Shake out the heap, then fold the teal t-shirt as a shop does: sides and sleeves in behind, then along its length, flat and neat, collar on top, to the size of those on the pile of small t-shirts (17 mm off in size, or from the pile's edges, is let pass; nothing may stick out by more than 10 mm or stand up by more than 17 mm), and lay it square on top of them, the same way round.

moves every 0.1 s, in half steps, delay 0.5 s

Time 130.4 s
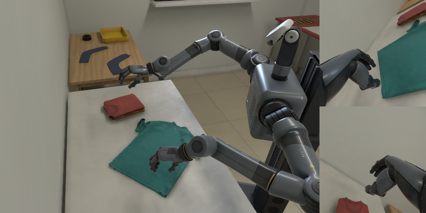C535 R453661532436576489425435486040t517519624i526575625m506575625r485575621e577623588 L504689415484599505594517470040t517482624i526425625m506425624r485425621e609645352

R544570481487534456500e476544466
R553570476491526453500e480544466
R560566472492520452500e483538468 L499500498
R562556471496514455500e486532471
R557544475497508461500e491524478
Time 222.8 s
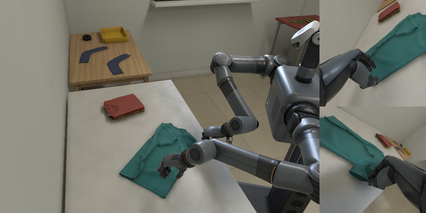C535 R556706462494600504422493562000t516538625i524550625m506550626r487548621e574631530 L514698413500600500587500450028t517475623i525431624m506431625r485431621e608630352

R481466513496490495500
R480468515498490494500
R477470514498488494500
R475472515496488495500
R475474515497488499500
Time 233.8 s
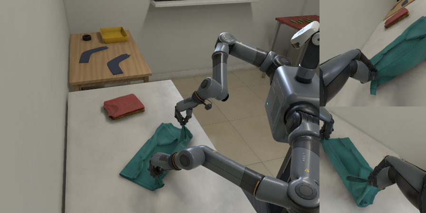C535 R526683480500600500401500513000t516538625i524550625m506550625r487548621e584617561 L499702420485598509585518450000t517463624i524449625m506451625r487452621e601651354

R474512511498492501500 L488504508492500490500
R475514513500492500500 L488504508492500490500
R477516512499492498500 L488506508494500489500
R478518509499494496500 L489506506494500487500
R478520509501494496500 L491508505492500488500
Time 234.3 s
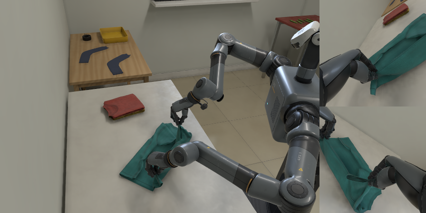C535 R521685482500600500400500508000t516538625i524550625m506550625r487548621e584617561 L497703421492600505586509450000t517463624i524449625m506451625r487452621e597653357

R480522509500494494500 L489510506492500488500
R480522509500494494500 L490512508492500488500
R480524509500494494500 L490510508492500488500
R482526508500494494500 L491510505494500487500
R484526508499494492500e495506491 L493512504494500487500
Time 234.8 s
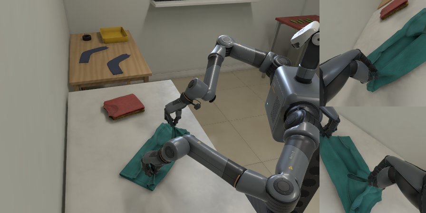C535 R514689485502600500400502501000t516538625i524550625m506550625r487548621e583621562 L494705423503600498586497449000t517463624i524449625m506451625r487452621e589655362

R485526507499496492500 L495512504492500490500
R485526507501496491500 L495512504492500490500
R487528506501496491500 L495512504494500489500
R489528506501496491500 L495512504494500489500
R491526505500498494500 L496512501492500490500
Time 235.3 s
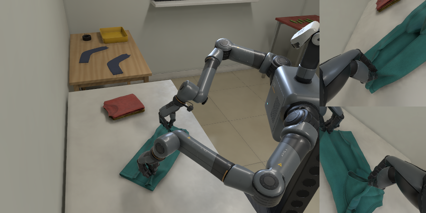C535 R509696488508600500400508495000t516538624i524550625m506550625r487548621e582625561 L491708424515598492585483450000t517463624i524449625m506451625r487452621e581657368

R491522505500498494500 L498510501493500492500
R495518504 L499508503496500495500
R496512501501498497500 L501506502499500496500
L500502500
R500500500
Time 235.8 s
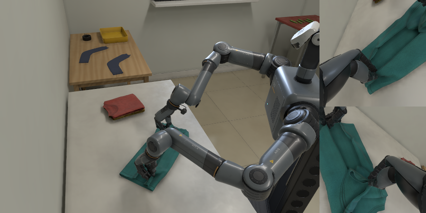C535 R506703489516599502402517491000t516538624i524550625m506550625r487548621e580628557 L491711425525596486583472451000t517463624i524449625m506451625r487452621e576658374

hold
hold
hold
R498500501499500498500 L498500501
R496502501501500496500 L496500501
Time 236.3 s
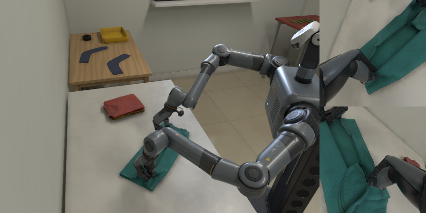C535 R504707490520598502403520490000t516538624i524550625m506550625r487548621e579631555 L490713425530594483581466452000t517463624i524449625m506451625r487452621e573659377

R494504502501498496500 L495500504499500498500
R492504503500496494500 L493502504
R489504506502494493500 L492502507497500499500
R489506504502494493500 L490502508497500497500
R489506504500496494500 L489502506
R491504503500496494500 L491502505499500498500
R493504504501496496500 L495500504
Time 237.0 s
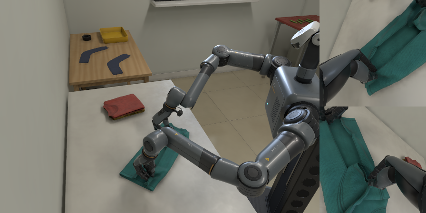C535 R503708490522597503403523489000t516538624i524550625m506550625r487548621e578631554 L490713425530594483581465452000t517463624i524449625m506451625r487452621e572659378

R495502504501498496500 L497498503
R498500501
L498500501
hold
hold
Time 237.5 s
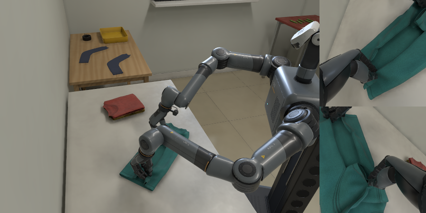C535 R501709491528596504405528485000t516538624i524550625m506550625r487548621e577633551 L487714427532593481580463453000t517463624i524449625m506451625r487452621e569659382

hold
hold
hold
R498498501t502514495i499492497m500496498r500501500 L498498501t501487496i499507497m500503498r500499500
R496498499t501505497i500500499m500503499r499508501 L497496503t500495497i500499499m500496499r499492500
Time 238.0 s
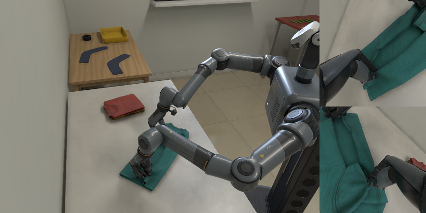C535 R500710492531595505406531484000t516538624i524550625m506550625r487548621e577634549 L486714427532593481580463453000t517463624i524449625m506451625r487452621e569659383

R495496497t501493499i501513501m500513500r498518502 L497496503t500507499i501488501m500484501r499486501
R496496499t501487500i502518500m500514500r498519500 L497498503t500512499i502482501m500485500r499484500
R494496500t501485500i502518499m500515499 L496496501t500513500i502482500m500486500r499490499
R494496500t500491500i501509499m500509499 L494496502t500508500i501490498m500492499r499491499
R496496499t500497500 L495496504i500497499
R495496497m500501500 L497496503
R495496497i500499500 L496494501
R496496499 L496496501
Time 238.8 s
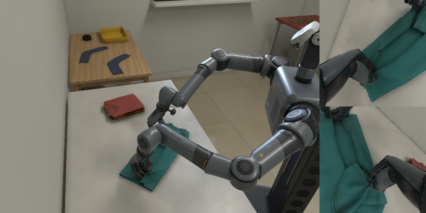C535 R499709492531595505406531484011t517533623i525560625m506560625r486563622e576634548 L485713428532593481580463453011t517468623i525441626m506439625r486440622e568659383

L499498503
hold
hold
L500500500
R500498500
